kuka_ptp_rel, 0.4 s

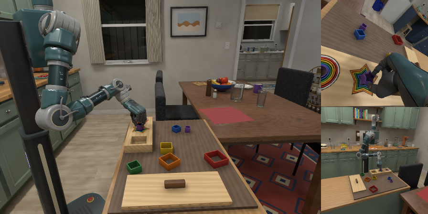R joints -24 15 -6 128 -24 -90 72, 318 -261 85, 1 1 -100, 48 -88 0, 10, tips 15 29 124, 16 63 125, 6 45 62, -10 43 56, -22 41 51. Torso joints 845. Base. Camera -205 -971 492, 65 68 -34, 72 -70 -2

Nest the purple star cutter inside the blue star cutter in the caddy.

PTP_REL {A1 0.26, A2 -0.63, A3 -0.55, A4 -2.86, A5 -0.79, A6 2.30, A7 1.08}
GRIP(0.0)
